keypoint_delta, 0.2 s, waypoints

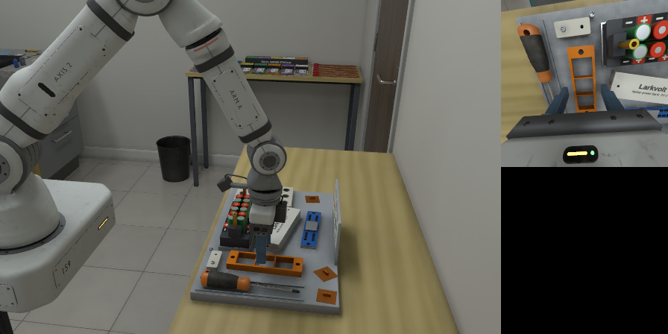R 30 570 805, -1 100 0, 17 0 99, 62. Base. Camera 1440, 0 42 91, 100 0 0

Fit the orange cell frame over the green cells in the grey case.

R500512500501500499501500499
